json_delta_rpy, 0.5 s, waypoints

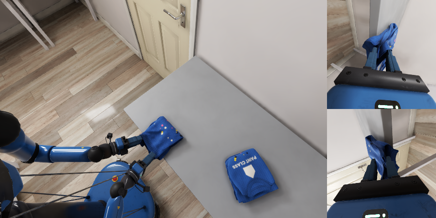R 410 -48 37, 90 22 -37, -38 0 -93, 28. L 410 65 38, 91 -21 -37, 37 1 93, 28. Base. Camera 407 -294 985, 20 39 -90, 78 -62 -9

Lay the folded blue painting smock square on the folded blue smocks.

{"right": {"position": {"x": -10.9, "y": -0.2, "z": -1.0}, "rotation": {"roll": 0.2, "pitch": -1.7, "yaw": 0.5}, "grip": 0.42}, "left": {"position": {"x": -10.4, "y": 0.1, "z": -1.8}, "rotation": {"roll": 0.9, "pitch": -1.8, "yaw": 1.5}, "grip": 0.41}, "base": {"forward": -0.1, "left": 0.0, "turn_left": 0.0}}
